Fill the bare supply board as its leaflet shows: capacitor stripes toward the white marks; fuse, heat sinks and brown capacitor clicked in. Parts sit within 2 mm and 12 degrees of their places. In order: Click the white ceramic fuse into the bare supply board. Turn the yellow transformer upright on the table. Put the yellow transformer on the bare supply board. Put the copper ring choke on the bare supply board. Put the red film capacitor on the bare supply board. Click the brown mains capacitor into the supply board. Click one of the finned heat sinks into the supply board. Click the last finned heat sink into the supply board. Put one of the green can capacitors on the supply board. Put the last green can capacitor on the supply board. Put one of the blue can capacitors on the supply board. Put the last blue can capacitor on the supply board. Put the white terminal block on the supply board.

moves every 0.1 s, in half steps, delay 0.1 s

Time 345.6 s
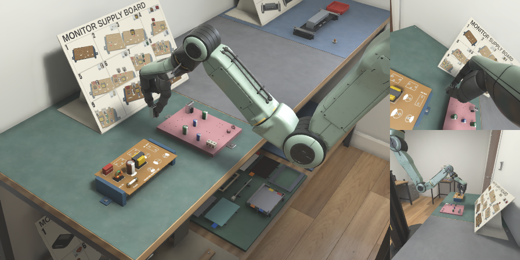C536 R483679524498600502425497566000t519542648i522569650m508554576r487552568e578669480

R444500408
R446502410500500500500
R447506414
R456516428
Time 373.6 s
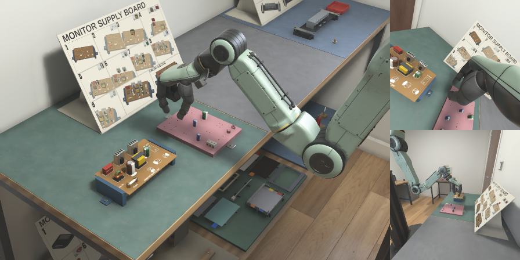C536 R501681529497600502411496546011t519535649i521578650m508552589r487548580e592674480

R534500548500464500500
R533500547500464500500
R533500547499464499500
R531500548499464499500
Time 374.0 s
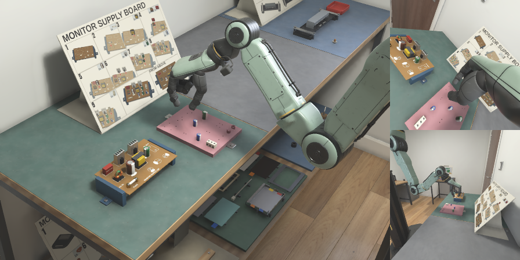C536 R507681538496600501403496523011t519535649i521578650m508552589r487548580e593673485

R533504547499464499500
R533510547500466497500
R533520547501466499500
R533534547500464500500
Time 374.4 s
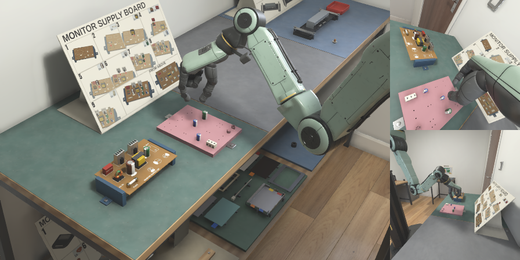C536 R515684549497600500400497492011t519535649i521578650m508552589r487548580e592669497

R531544545499466499500
R526546539500470497500
R520540531501476499500
R514526520500484500500
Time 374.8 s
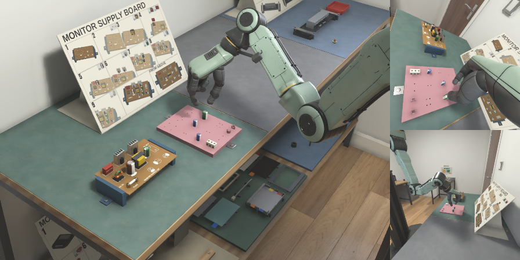C536 R521693558498600499405497469011t519535649i521578650m508552589r487548580e592667504

R510512510500492500500
hold
R500502500
hold
